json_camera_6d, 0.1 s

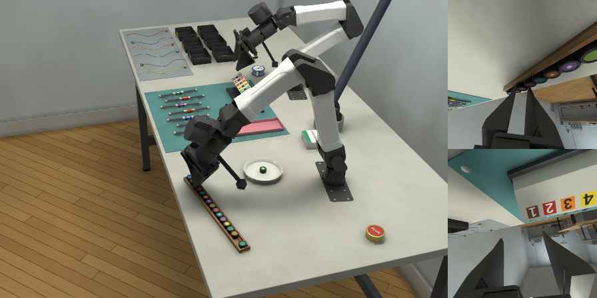R 50 -322 2081, -81 54 24, 14 57 -81, 75. L -74 99 1605, -52 52 68, -57 37 -73, 21. Camera 1011, 1 -83 -56
{"right": {"position": [0.050, -0.322, 2.081], "rotation": [0.576, 0.618, 0.535, 0.140, 0.570, -0.810], "gripper": 0.075}, "left": {"position": [-0.074, 0.099, 1.605], "rotation": [0.635, 0.765, -0.107, -0.575, 0.374, -0.728], "gripper": 0.021}}

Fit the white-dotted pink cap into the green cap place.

{"right": {"position": [0.050, -0.322, 2.081], "rotation": [0.575, 0.618, 0.535, 0.140, 0.570, -0.809], "gripper": 0.075}, "left": {"position": [-0.076, 0.099, 1.604], "rotation": [0.631, 0.769, -0.106, -0.572, 0.368, -0.733], "gripper": 0.035}}
